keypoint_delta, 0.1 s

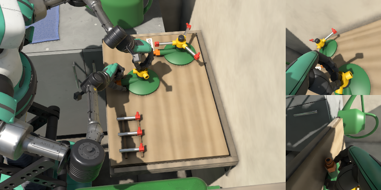R -71 1152 924, 65 74 14, -20 -1 98, 25, tips 15 19 124, 15 74 126, 6 43 74, -10 40 66, -21 39 60. L 10 1069 945, 0 100 0, -82 0 -58, 17, tips 16 -29 124, 24 -60 125, 6 -62 125, -10 -43 56, -22 -42 50. Base. Camera 1191, 1 80 60, 100 -1 0

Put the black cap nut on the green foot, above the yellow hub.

R500500500499499504501499496t500500500i500500500m500500500r500500500l501500500 L500501501509500509487500487t502474491i497512496m499514493r500500500l500500500 B500500500
